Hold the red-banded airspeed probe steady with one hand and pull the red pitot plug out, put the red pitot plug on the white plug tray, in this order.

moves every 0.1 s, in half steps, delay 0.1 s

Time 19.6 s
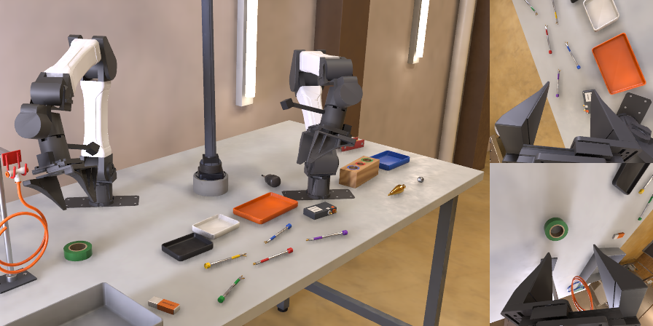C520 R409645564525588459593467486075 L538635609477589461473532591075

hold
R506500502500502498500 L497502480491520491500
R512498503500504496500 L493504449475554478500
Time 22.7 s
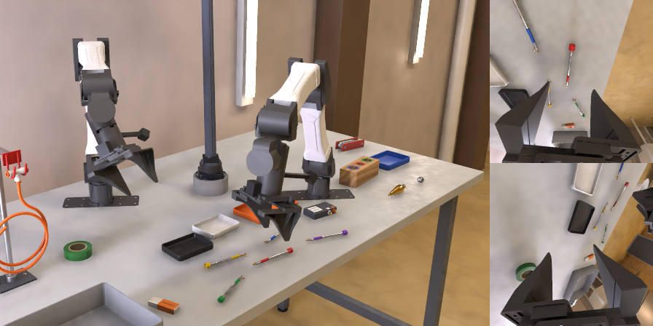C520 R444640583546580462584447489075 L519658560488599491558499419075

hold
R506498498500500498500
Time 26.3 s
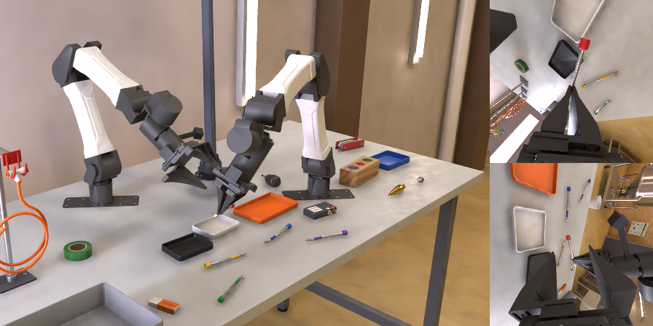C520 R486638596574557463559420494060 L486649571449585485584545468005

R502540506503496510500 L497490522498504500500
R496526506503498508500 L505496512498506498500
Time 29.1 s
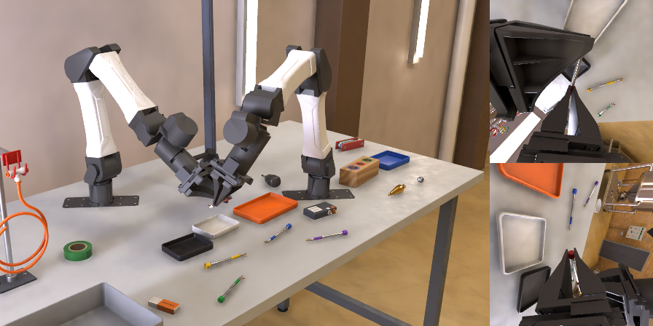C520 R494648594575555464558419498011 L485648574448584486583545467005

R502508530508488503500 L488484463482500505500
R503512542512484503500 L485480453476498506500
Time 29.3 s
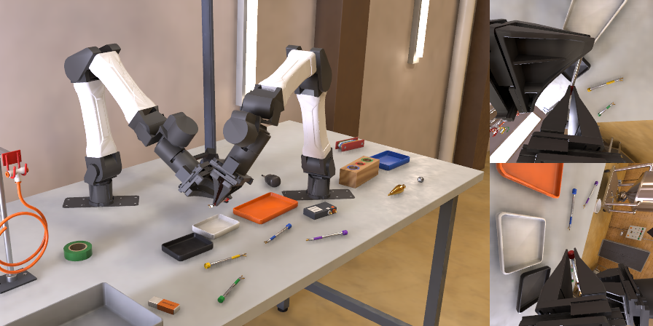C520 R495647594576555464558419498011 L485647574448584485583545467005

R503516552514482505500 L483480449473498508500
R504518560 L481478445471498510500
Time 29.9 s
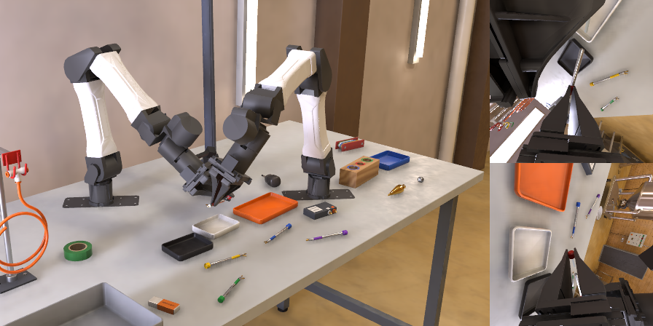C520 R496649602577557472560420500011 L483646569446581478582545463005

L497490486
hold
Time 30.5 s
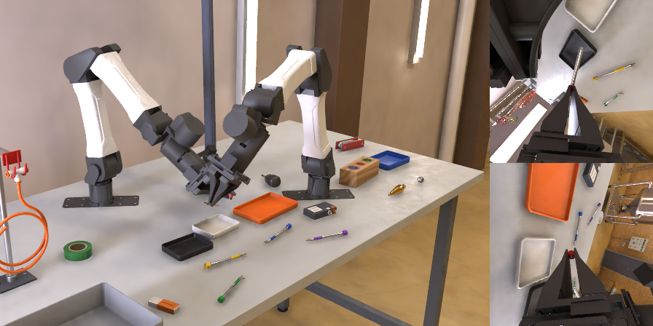C520 R497650605577558474560420499011 L482645568445580476581545463005

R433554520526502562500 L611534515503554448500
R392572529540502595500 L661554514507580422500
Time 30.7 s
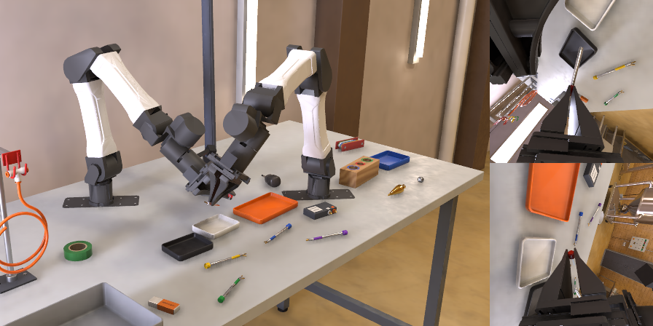C520 R496650605576560475562422498011 L484644566446581476581542459005

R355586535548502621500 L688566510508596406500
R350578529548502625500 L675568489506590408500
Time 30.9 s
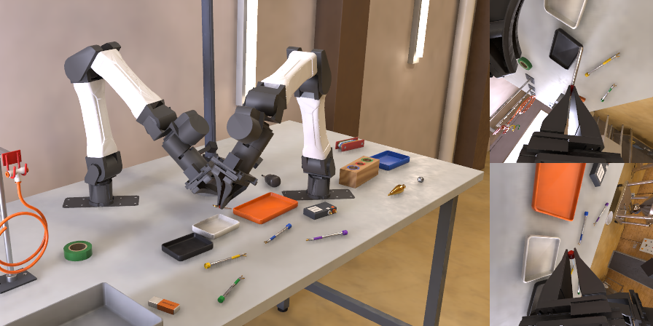C520 R493652605565573480574433492011 L493648564457588483580529447005

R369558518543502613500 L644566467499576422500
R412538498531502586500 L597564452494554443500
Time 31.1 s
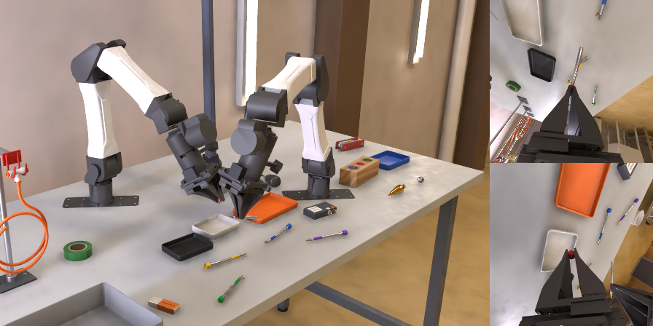C520 R486658605543590488588456484011 L505653563474596491572513432005

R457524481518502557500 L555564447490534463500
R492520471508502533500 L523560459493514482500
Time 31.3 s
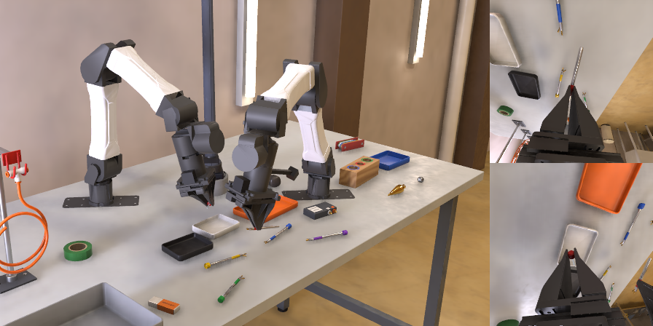C520 R482660604524597495595476481011 L512658560486599493564504423005

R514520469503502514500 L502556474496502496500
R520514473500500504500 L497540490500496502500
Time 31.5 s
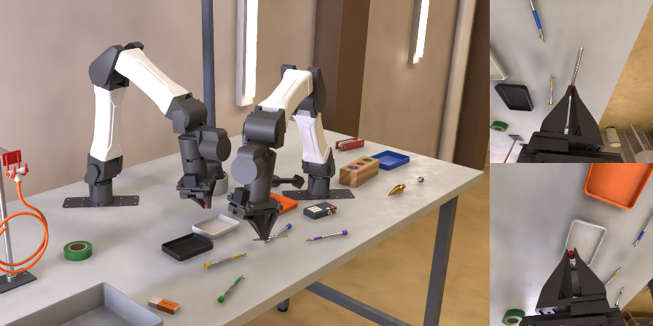C520 R482661602516599497596483479011 L513663558490599493561500421005

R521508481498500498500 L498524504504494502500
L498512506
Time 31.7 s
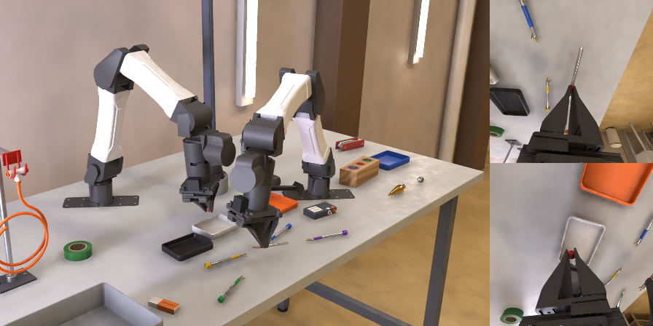C520 R483663600515599498596485478011 L513666557491599493561500421005

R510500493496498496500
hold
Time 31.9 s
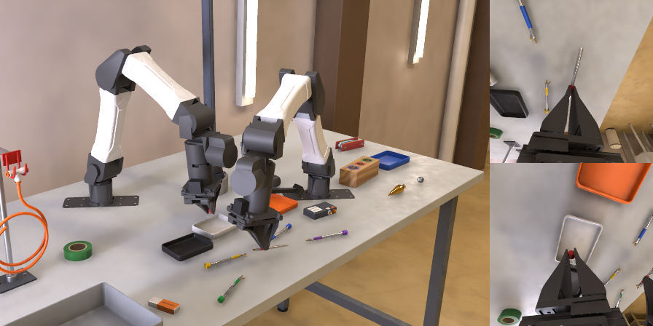C520 R484663599516599497596484479011 L513666557490599493562501421005

hold
R527510492493494486500 L493516492498498504500
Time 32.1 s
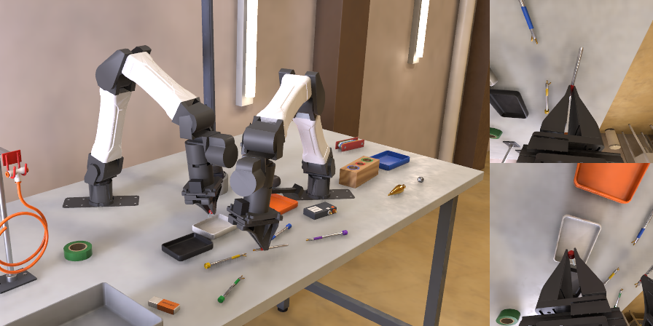C520 R485663599517599497596483479011 L513666558490599494562501422005

R545520487488492475500 L491528483494498506500
R547530489488492475500 L491536483
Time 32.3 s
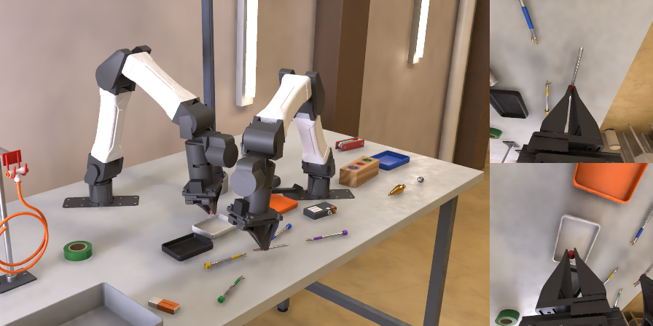C520 R485663599518598496596482479011 L513667558490599494562501422005

R539530490 L493536490496498504500
R526526494495494486500 L494532494498498502500
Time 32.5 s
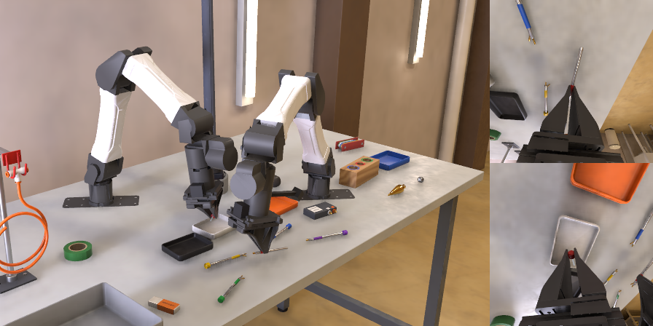C520 R487666599522597494596477481011 L513669557490599493562501422005

R512524497498496494500 L496526498500498502500
R502520502502496500500 L498522504502498500500
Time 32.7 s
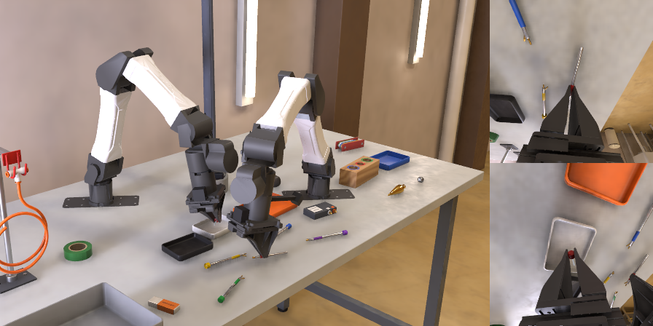C520 R489668598525597493595474482011 L513672557490599492562500422005

R496518506 L501518508504498500500
R494514508504498502500 L501514508
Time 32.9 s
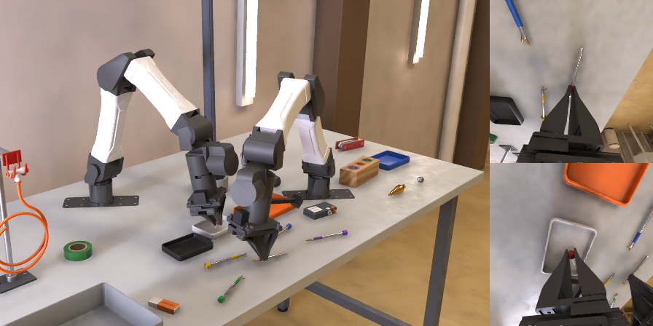C520 R489670598525597493595474482011 L513673557490599492562500422005

L502510506504498500500
R500504504502498500500
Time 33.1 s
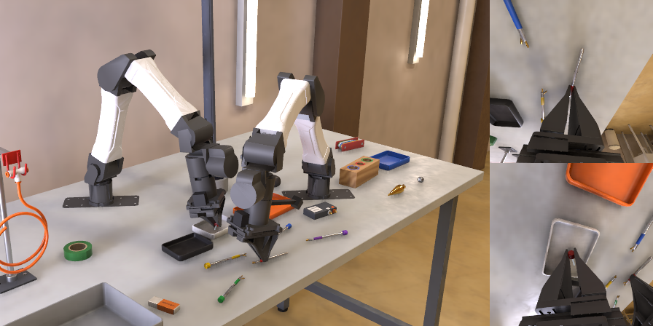C520 R488671599524597494595475482011 L513673557490599493563501422005

hold
R502502504500498500513 L498506504504498500531
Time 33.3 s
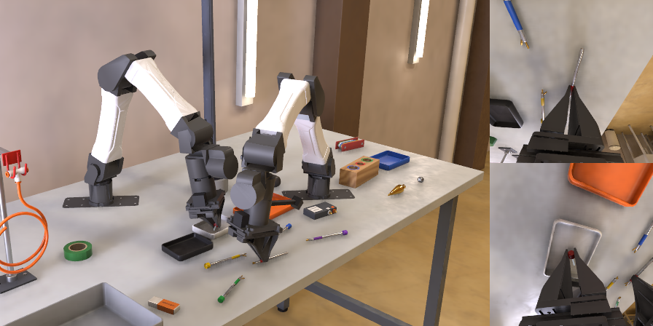C520 R488671599524597494595476482011 L513674557490599493563501422005

hold
hold
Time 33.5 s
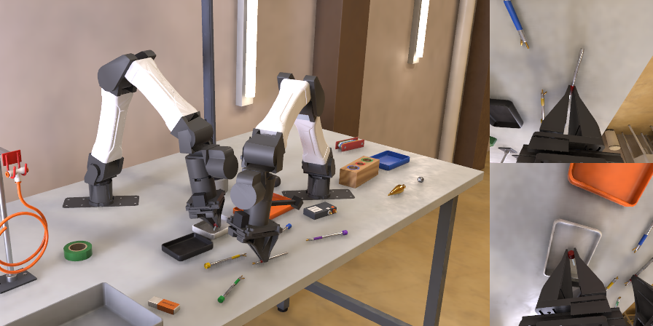C520 R489671599525597494595475482023 L513673558489599495563503422026

hold
R490502503502498504500 L508504493
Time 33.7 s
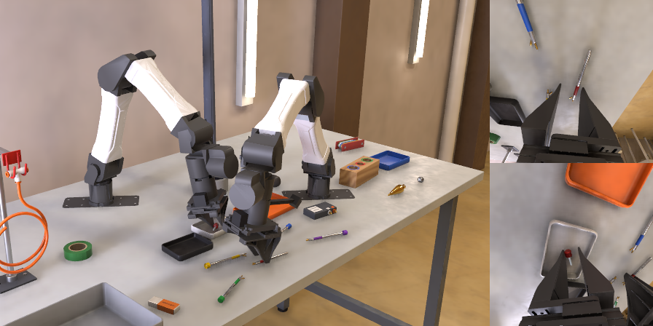C520 R489671599525597494595474483024 L512673559489599496563504422036

R469488516507498512500 L517486511504500494500
R446472531513498523500 L524462530513500491500
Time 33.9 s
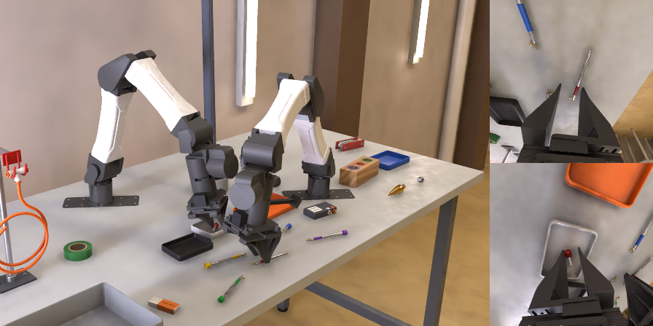C520 R489671599525597494595474482024 L512673559489599496563504422036

R431446540514496525500 L530436540
R425426541 L527414546
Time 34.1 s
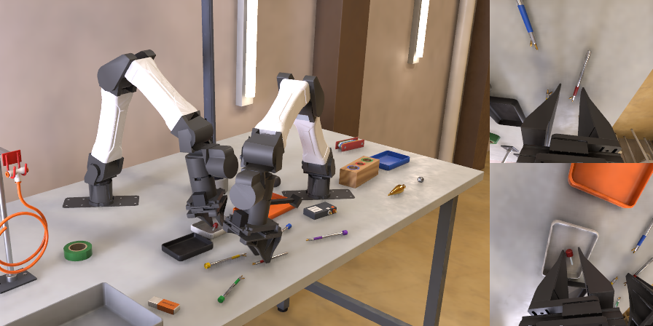C520 R486668600522598496596478482024 L513672560490599497563505423036

R419416539 L529406556504500494500
R421414537503496508500 L528408562500500498500
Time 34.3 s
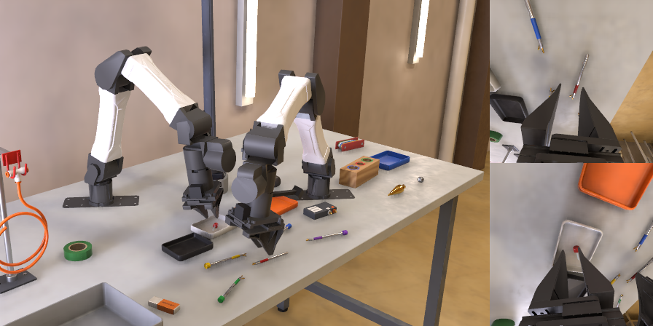C520 R482663602519598498597481482024 L515665562490600499563505423036

R442418522498498498500 L525416556496500500500
R470428506493498490500 L519430541494500502500
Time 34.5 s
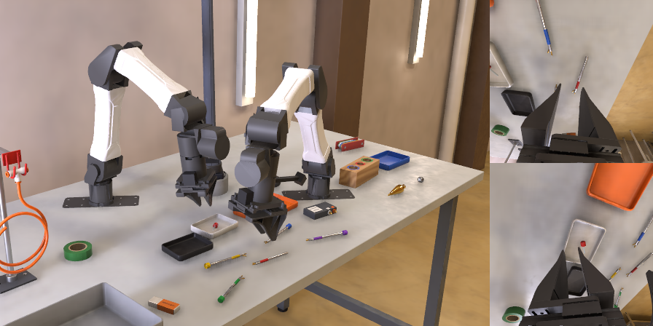C520 R478655604519598498597481482024 L516658567490599498563504423036

R486450499493500490500 L513452523494500502500
L507472512496500500500
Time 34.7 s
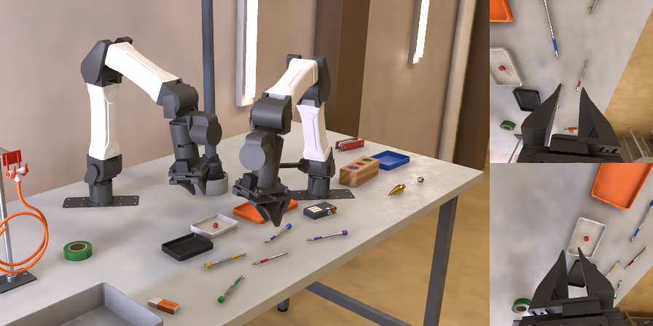C520 R475650605521598496596478482024 L518653569489599496563503423036

R500488500498498496500
L504496504
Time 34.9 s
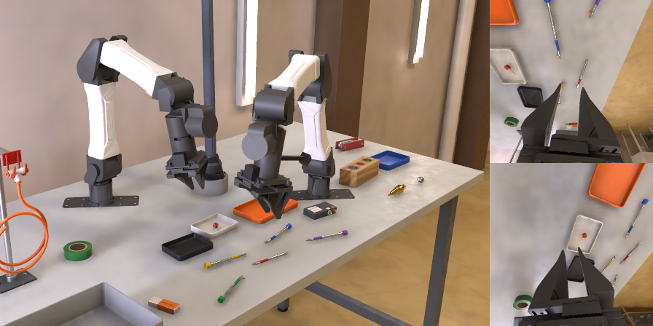C520 R475648604523597494595476482024 L518651570489599495563503422036

hold
hold
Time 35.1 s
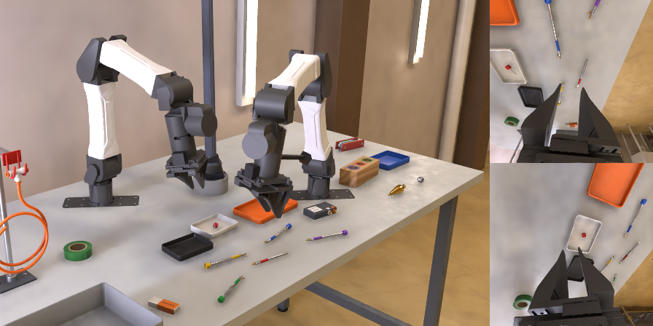C520 R475648604523597494595476482024 L518651570489599495563503422036

hold
hold
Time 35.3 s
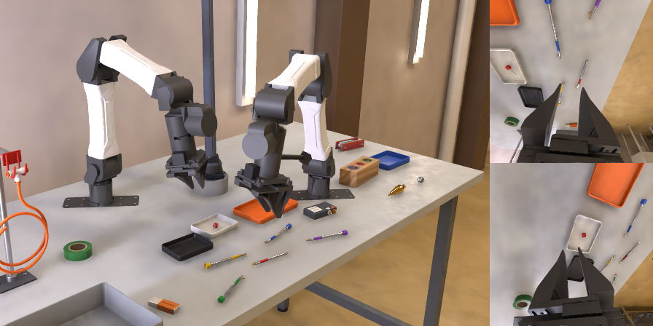C520 R475648604523597494595476482024 L518651570489599495563503422036

hold
hold
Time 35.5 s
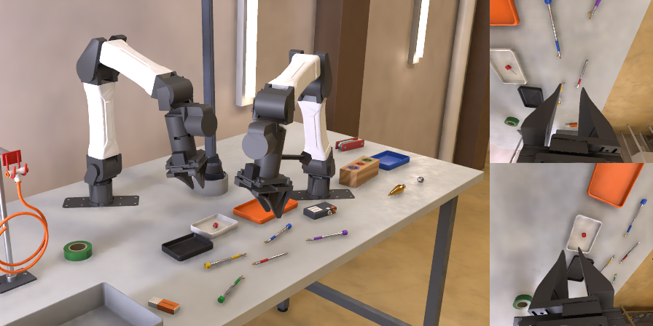C520 R475648604523597494595476482024 L518651570489599495563503422036

hold
hold
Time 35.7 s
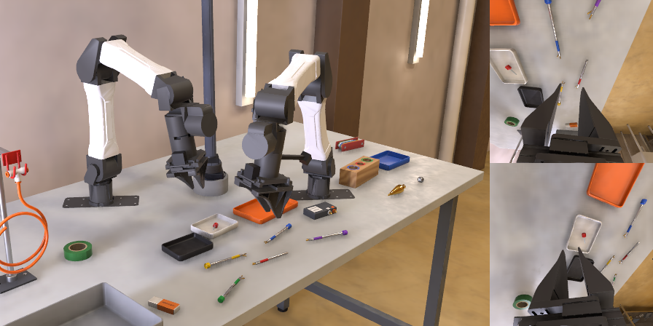C520 R475648604523597494595476482024 L518651570489599495563503422036

done
